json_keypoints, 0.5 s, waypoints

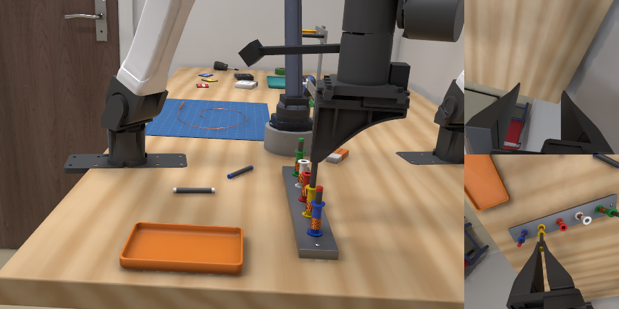R 308 -57 99, 0 1 -100, -96 29 1, 7. L 400 296 125, 1 -3 -100, 8 100 -2, 75. Camera 842 -249 281, -93 15 -32, 15 99 4
{"right": {"points": [308.6, -58.9, 218.5, 320.9, -61.2, 98.4, 295.2, -53.5, 98.6]}, "left": {"points": [399.1, 299.2, 244.5, 403.7, 343.4, 123.4, 395.9, 248.8, 125.8]}}

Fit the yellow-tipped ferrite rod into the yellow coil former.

{"right": {"points": [308.1, -59.5, 209.1, 317.5, -60.3, 89.1, 298.3, -54.5, 89.2]}, "left": {"points": [399.1, 299.0, 244.6, 403.8, 343.3, 123.5, 395.9, 248.7, 125.8]}}
